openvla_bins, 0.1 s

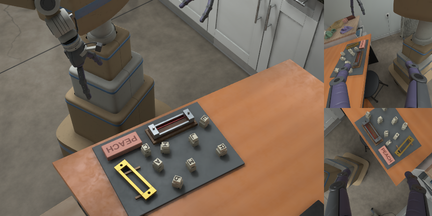R -222 -97 1480, 31 63 71, -15 77 -62, 126, tips 0 -74 146, 0 74 147. L 116 -365 1723, -65 75 10, -47 -51 72, 126, tips 0 75 146, 0 -74 147. Base. Camera 2137, -2 -63 -78

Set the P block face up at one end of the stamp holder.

128 128 128 128 128 128 255 128 128 128 128 128 128 128 128 128 128 128 128 255 128 128 128 128 128 128 128 116 135
